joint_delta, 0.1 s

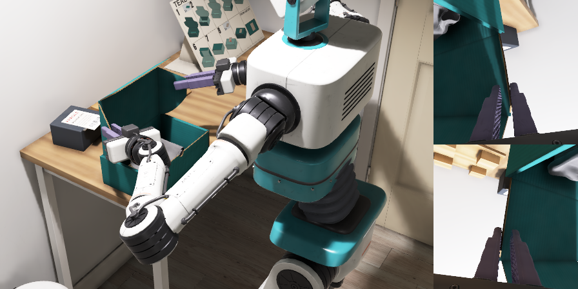R joints 74 57 -107 137 -19 -60 -84, 497 -107 210, 89 38 -26, -40 92 -2, 15. L joints 22 73 -50 135 -13 -33 -102, 502 189 211, 88 -41 -26, 43 90 2, 15. Torso joints 370. Base. Camera -461 1179 1106, 45 -69 -57, -84 -54 0

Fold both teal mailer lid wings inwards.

R494491503502498496507504 L499493499509505490504503 B500500500
